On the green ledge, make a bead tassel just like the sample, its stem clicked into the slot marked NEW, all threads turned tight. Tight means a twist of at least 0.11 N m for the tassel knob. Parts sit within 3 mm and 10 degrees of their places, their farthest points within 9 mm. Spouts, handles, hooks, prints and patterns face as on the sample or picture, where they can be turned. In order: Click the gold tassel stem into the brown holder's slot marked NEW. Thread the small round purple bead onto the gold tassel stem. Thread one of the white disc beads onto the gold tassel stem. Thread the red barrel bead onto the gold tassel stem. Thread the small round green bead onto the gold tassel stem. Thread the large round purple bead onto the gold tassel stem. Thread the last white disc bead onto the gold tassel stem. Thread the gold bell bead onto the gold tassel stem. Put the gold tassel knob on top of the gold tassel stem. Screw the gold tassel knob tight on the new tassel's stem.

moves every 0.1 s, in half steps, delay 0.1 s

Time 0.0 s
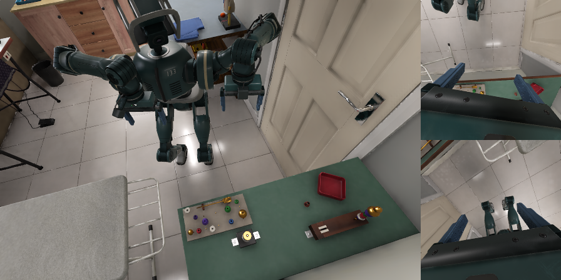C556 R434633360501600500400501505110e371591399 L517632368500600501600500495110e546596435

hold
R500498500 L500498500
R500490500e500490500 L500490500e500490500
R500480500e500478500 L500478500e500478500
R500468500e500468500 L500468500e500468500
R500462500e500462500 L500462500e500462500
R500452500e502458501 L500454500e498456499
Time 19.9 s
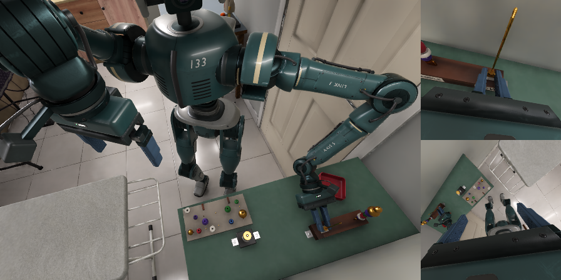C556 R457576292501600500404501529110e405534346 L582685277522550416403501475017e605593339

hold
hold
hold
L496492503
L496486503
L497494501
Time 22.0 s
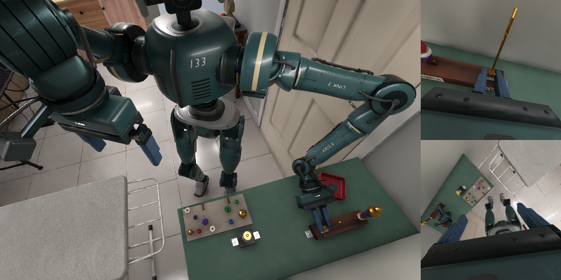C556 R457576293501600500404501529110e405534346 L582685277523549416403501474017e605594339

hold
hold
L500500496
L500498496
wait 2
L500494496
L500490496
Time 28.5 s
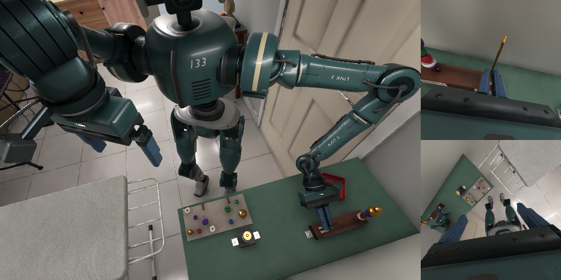C556 R457576292501600500404501529110e405534346 L582679277522551416403501475007e606589344

L500502500500500500500
hold
hold
L500500500500500500493
hold
hold
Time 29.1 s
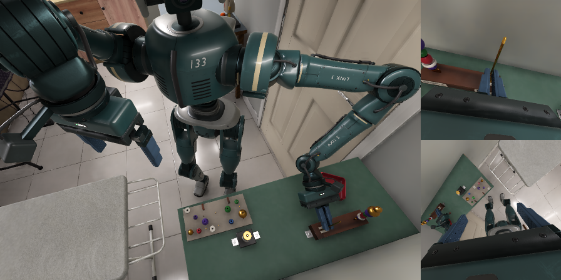C556 R457576292501600500404501529110e405534346 L582679277522550416403501475003e606589344

hold
hold
L500498500
L500494500
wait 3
L499492502500500500523
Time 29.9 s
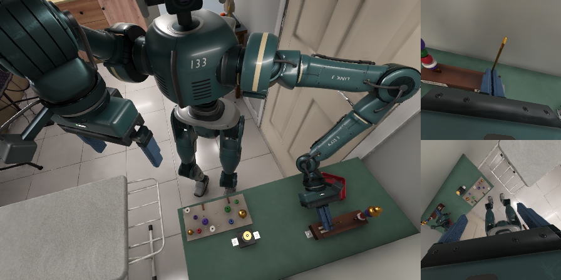C556 R457576292500600500404501529110e405534346 L582679277522550416403501475002e606589344

hold
hold
hold
L500504500
hold
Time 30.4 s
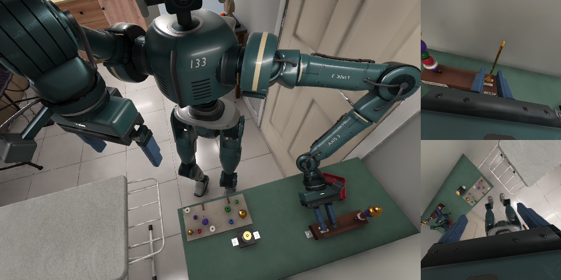C556 R457576292500600500404501529110e405534346 L582678277522550416403501475025e607589345

L498500504
L496494516
L488488528
L466486534504494502500
L441488532507490504500
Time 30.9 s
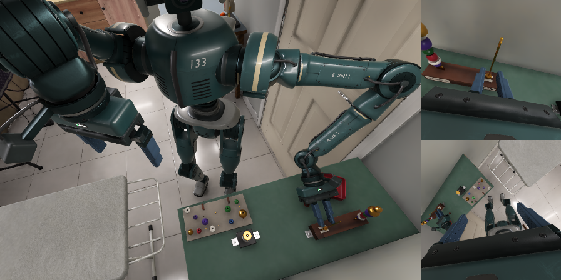C556 R457576292500600500404501529110e405534346 L580676281523550417403501474025e607588346

L415496521510486503500
L401504510513482505500
L394506504514480507500e452562401
L394506504514480507500e436560393
L393504503512480506500
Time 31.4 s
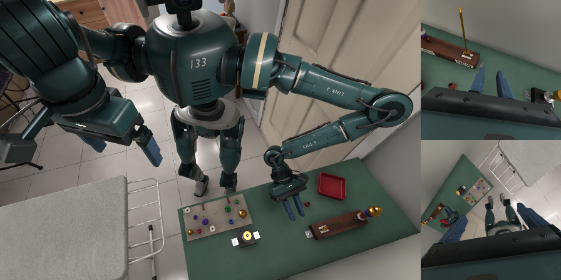C556 R457576292500600500404501529110e405534346 L556676285532560427408500460025e601598332

L393510506514478507500
L393508506514478507500
L393506506513480509500
L392506505513480509500
L393506506513480509500
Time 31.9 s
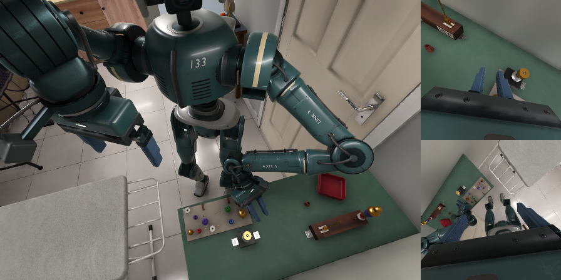C556 R457576292500600500404501529110e405534346 L528678287540570441417500444025e578613308

L393506506512480511500e398534459
L392506505511480513500e394512457
L390506504511482513500e388490456
L389506506512482511500e388476460
L391506507511480510500e388470469
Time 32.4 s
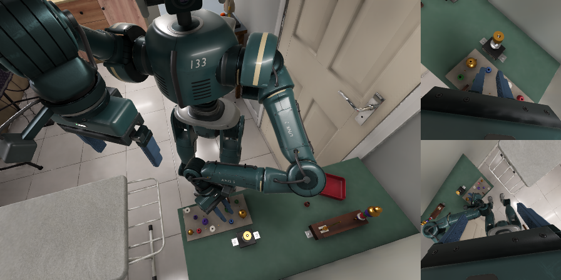C556 R457576292500600500404501529110e405534346 L499679288543580457429500429025e550620296

L393506506510480512500e394468479
L402506506510484512500e407468488
L417508504508486511500e422470494
L449516503e451482499
L479518501501496503500e479494501
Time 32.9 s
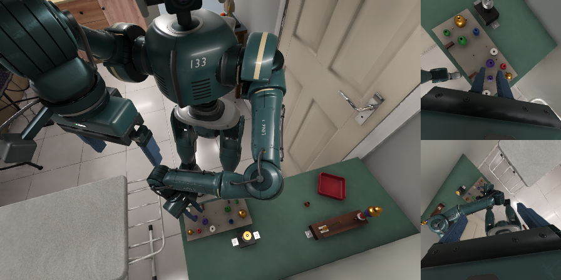C556 R457576292500600500404501529110e405534346 L474681289542586471442500419025e523612291

L498512499e496498500
L500504500
hold
hold
hold
L503510499502502501500
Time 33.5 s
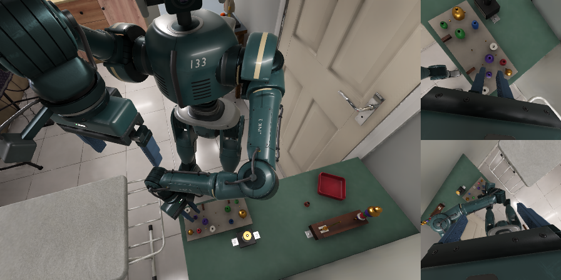C556 R457576292501600500404501529110e405534346 L473683289541586471442500418025e519611292

L503518499
L501526498
L498530499500502500500
L499526502
L500518500
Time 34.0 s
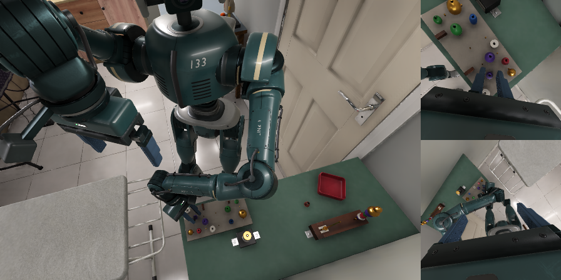C556 R457576292500600500404501529110e405534346 L473688289541587471441501419025e519613292

hold
L500502500
hold
hold
L500500500500500500475
hold
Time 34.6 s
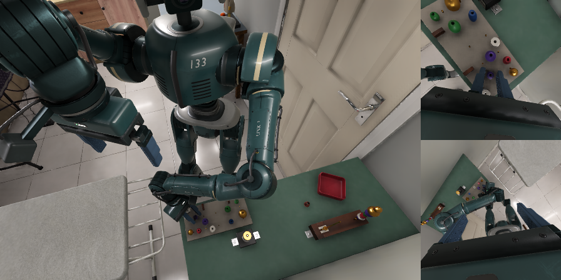C556 R457576292500600500404501529110e405534346 L473691289541587471441501419025e519615293

hold
hold
L500498500
L500484500
L504466500
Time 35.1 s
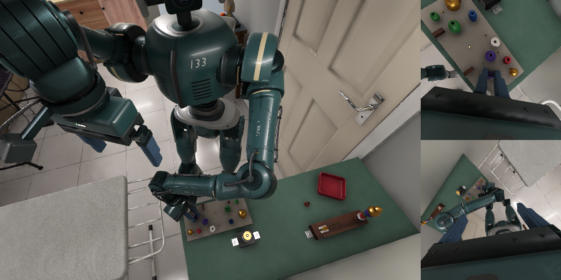C556 R457576292501600500404501529110e405534346 L473690289541587471441501419015e519615293

L528452499500504500500
L554446496500510500500
L581452492500514500500
L598464494500518500500e601454491
L607472494498518499500
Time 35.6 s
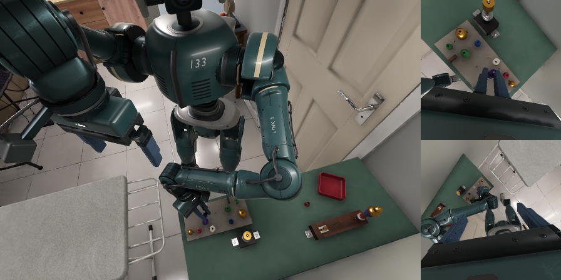C556 R457576292501600500404501529110e405534346 L483679288538587468436500423015e531607290

L607472494499518497500
L607472492499520497500
L606472491500520500500
L607474492500518500500
L607474494499518497500
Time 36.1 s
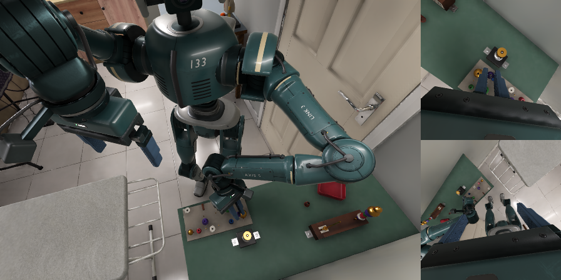C556 R457576292501600500404501529110e404534346 L514671287531587461422500438015e563596294

L609472493499520497500
L609470493499520497500
L608472495498518499500
L608472495501518498500
L608472495501518498500
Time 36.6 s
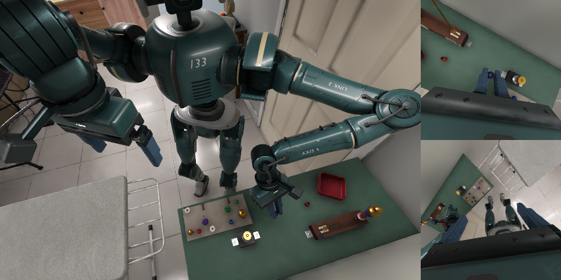C556 R457576292501600500404501529110e405534346 L542663285524587456412500452015e595590321

L608472495499518497500
L610472496499520497500e535522664
L608472495501520498500e518520649
L598476490500518500500e501514606
L584482485501514498500e497506566
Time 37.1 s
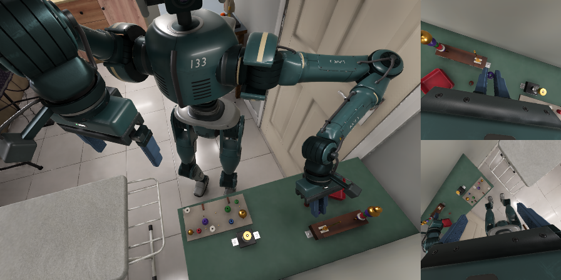C556 R457576292501600500404501529110e405534346 L570656283515587453405500468015e609594363

L558488483499510497500
L532492485498506499500
L514498494
hold
L500500500
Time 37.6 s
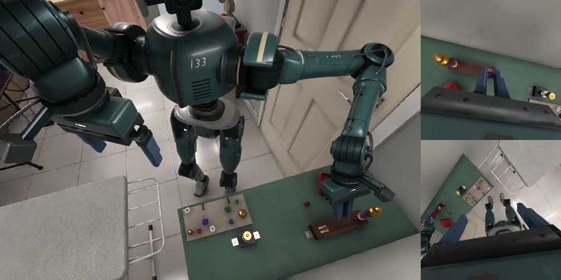C556 R457576292501600500404501529110e405534346 L581654280513586451403500475015e609594372

hold
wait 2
L501502489503500499500
L502504479504502500500
L502508479
L501512489
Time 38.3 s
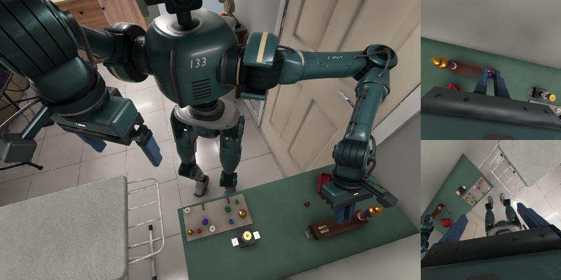C556 R457576292501600500404501529110e405534346 L581654277512587453403500475015e609594369

L499516497
L500520500
L500538500
L501556498e500506487
L498570499
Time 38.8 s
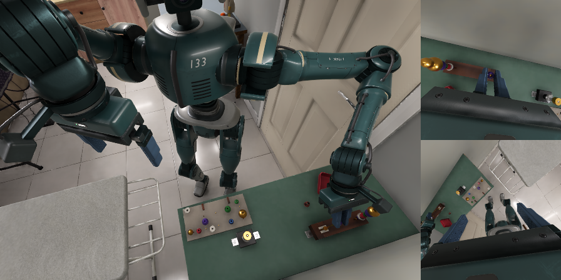C556 R457576292501600500404501529110e405534346 L581661276512587453403501475015e609593366

L498576499
L498572499
L499562497
L498544499e498490465
L498526499e499486475
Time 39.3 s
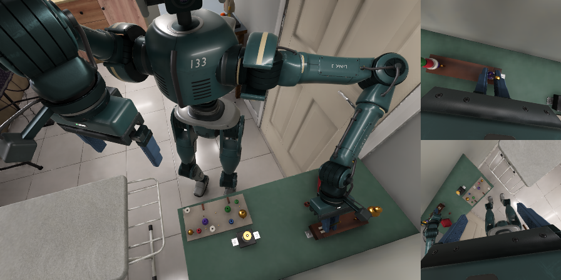C556 R457576292500600500404501529110e405534346 L582678277513587453403501475015e609593358

L498512499e498494486
hold
hold
hold
L497502496499500502516
hold
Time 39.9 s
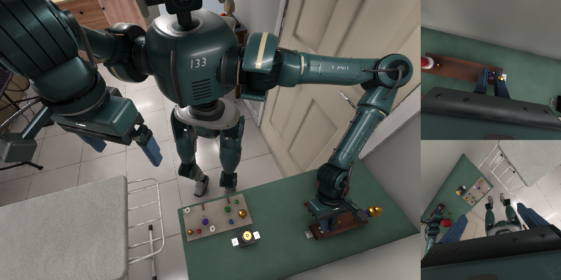C556 R457576293501600500404501529110e405534346 L582682277513587453403501475015e608591355

hold
L502498501
L500494509
L496490521
L480480530500498500500e503490520
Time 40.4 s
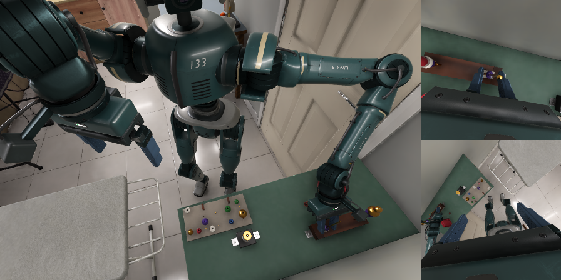C556 R457576292501600500404501529110e405534346 L581681277512587452403500475031e608591355

L458466533500492500500
L434460522500486500500
L415460508500480500500
L401470496500476500500
L394484492500472500500
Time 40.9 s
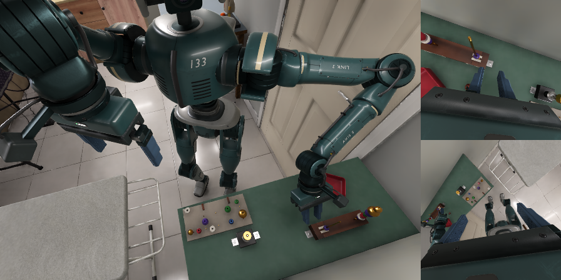C556 R457576292500600500404501529110e405534346 L566672283518587454407500464031e608590353

L391496493499472502500
L391500493499472502500e423502348
L390502495500472500500e408504356
L391500493500474500500e392510373
L390502495501474503500e390514394
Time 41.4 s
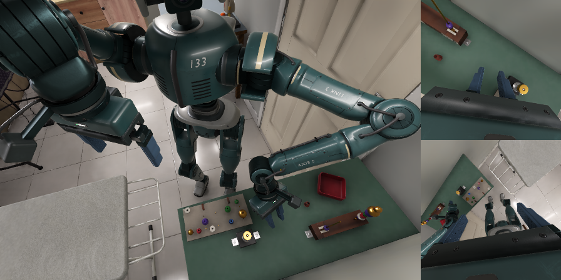C556 R457576292500600500404500529110e405533346 L537671281529587460419500442031e592591316

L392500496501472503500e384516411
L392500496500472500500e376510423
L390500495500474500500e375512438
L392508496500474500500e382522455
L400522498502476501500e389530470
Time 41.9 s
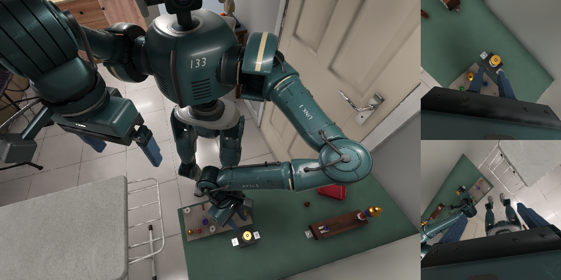C556 R457576292500600500404501529110e405534346 L509671280539586468436500423031e560595293

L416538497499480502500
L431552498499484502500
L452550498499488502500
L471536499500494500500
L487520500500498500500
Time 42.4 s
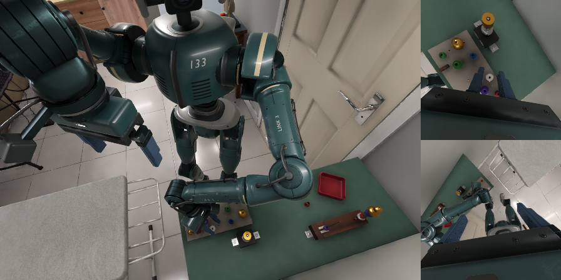C556 R457576292500600500404501529110e405534346 L490682279543586474449500414031e536605289

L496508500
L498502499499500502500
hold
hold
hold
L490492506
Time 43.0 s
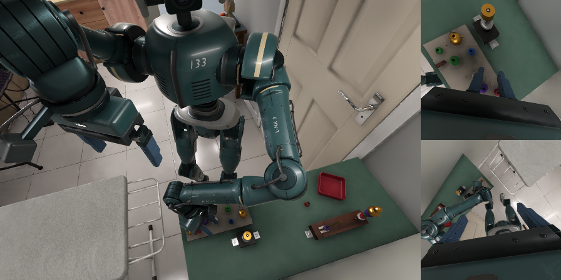C556 R457576292500600500404501529110e405534346 L489684279543586474449500414031e534606289

L477486513
L459476522
L451472529
L460476525
L477486515
